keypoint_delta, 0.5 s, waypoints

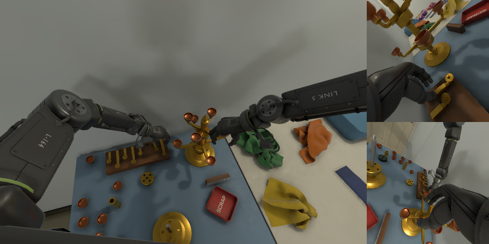R 133 505 294, 0 100 0, -97 0 23, 40, tips 13 13 104, 20 66 106, 5 66 105, -9 34 56, -18 33 50. L -103 719 413, 0 100 1, -96 0 -28, 18, tips 12 -24 104, 20 -55 105, 6 -55 105, -8 -34 56, -18 -32 50. Base. Head 5 53. Camera 793, 0 80 60, 100 0 0

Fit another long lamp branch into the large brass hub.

R500500500496500501505500499t500501500m500500500r500500500l500500500 L500532501496500496505500499t500500500i500500500m500500500r500500499l500500500 B500500500 E499500
